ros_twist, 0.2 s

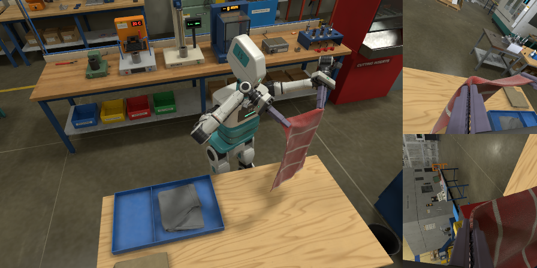R 490 -113 604, 90 24 -38, -42 15 -90, 3. L 494 111 606, 56 -68 -47, -39 -72 57, 3. Base. Camera 983 -868 1386, -61 37 -70, 55 83 -4

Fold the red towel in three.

right_twist: {linear: {x: 0.000, y: 0.000, z: 0.000}, angular: {x: 0.00, y: 0.00, z: 0.00}}
right_gripper: {position: 0.000}
left_twist: {linear: {x: 0.000, y: 0.000, z: 0.000}, angular: {x: 0.00, y: 0.00, z: 0.00}}
left_gripper: {position: 0.005}
cmd_vel: {linear: {x: 0.018, y: -0.003}, angular: {z: -0.51}}
